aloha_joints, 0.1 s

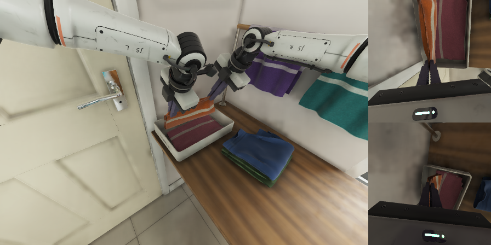R joints 106 25 -107 62 -68 60 -91, 674 -119 150, 34 31 -89, -74 -50 -45, 4. L joints 122 4 -120 83 -81 73 18, 562 44 150, 40 20 -89, -73 -52 -45, 5. Torso joints 271. Base. Head 0 42. Camera 154 0 467, 74 0 -67, 0 -100 0
[2.121, 0.062, -2.093, 1.451, -1.419, 1.282, 0.315, 0.04, 1.842, 0.435, -1.873, 1.084, -1.192, 1.056, -1.596, 0.03, 0.271, 0.000, 0.000, 0.000, 0.000, 0.734]

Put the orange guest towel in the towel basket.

[2.088, 0.069, -2.116, 1.435, -1.446, 1.258, 0.306, 0.00, 1.806, 0.392, -1.872, 1.025, -1.202, 1.034, -1.610, 0.00, 0.271, 0.000, 0.000, 0.000, -0.002, 0.733]
